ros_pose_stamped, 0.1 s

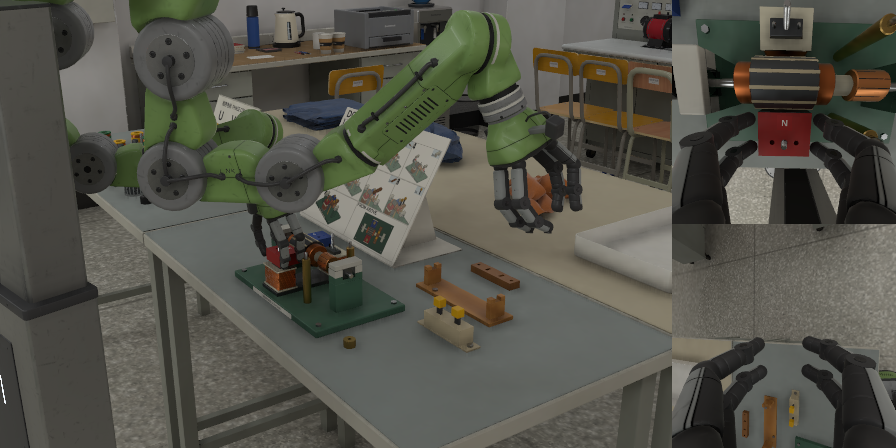R 373 -614 1122, 25 -35 -90, -94 15 -32, 41, tips 19 -29 147, 18 29 147, -18 29 147, -18 -29 147. L 390 -10 891, 15 -3 -99, -20 -98 0, 64, tips 19 40 146, 18 -40 146, -18 -40 146, -18 40 146. Base. Camera -551 -1173 1488, 64 69 -34, 72 -69 -2
right_pose: {position: {x: 0.3733, y: -0.6139, z: 1.1218}, orientation: {x: 0.614, y: -0.757, z: 0.223, w: 0.013}}
right_gripper: {position: 0.0414}
right_thumb: {thumb_x: 0.0185, thumb_y: -0.0287, thumb_z: 0.1465}
right_index: {index_x: 0.0184, index_y: 0.0286, index_z: 0.1465}
right_middle: {middle_x: -0.0184, middle_y: 0.0287, middle_z: 0.1465}
right_ring: {ring_x: -0.0184, ring_y: -0.0288, ring_z: 0.1466}
left_pose: {position: {x: 0.3895, y: -0.0104, z: 0.8913}, orientation: {x: 0.992, y: -0.102, z: 0.077, w: 0.008}}
left_gripper: {position: 0.0638}
left_thumb: {thumb_x: 0.0189, thumb_y: 0.0399, thumb_z: 0.1462}
left_index: {index_x: 0.0184, index_y: -0.0399, index_z: 0.1460}
left_middle: {middle_x: -0.0184, middle_y: -0.0398, middle_z: 0.1463}
left_ring: {ring_x: -0.0184, ring_y: 0.0398, ring_z: 0.1460}
base: {forward: 0.0000, left: 0.0000, turn_left: 0.000}

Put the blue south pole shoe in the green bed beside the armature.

right_pose: {position: {x: 0.3734, y: -0.6140, z: 1.1217}, orientation: {x: 0.614, y: -0.757, z: 0.222, w: 0.014}}
right_gripper: {position: 0.0416}
right_thumb: {thumb_x: 0.0185, thumb_y: -0.0280, thumb_z: 0.1465}
right_index: {index_x: 0.0184, index_y: 0.0290, index_z: 0.1466}
right_middle: {middle_x: -0.0184, middle_y: 0.0289, middle_z: 0.1466}
right_ring: {ring_x: -0.0184, ring_y: -0.0291, ring_z: 0.1467}
left_pose: {position: {x: 0.3915, y: -0.0096, z: 0.9117}, orientation: {x: 0.992, y: -0.102, z: 0.077, w: 0.008}}
left_gripper: {position: 0.0692}
left_thumb: {thumb_x: 0.0189, thumb_y: 0.0427, thumb_z: 0.1462}
left_index: {index_x: 0.0184, index_y: -0.0426, index_z: 0.1460}
left_middle: {middle_x: -0.0184, middle_y: -0.0425, middle_z: 0.1463}
left_ring: {ring_x: -0.0184, ring_y: 0.0426, ring_z: 0.1461}
base: {forward: -0.0001, left: -0.0001, turn_left: 0.000}
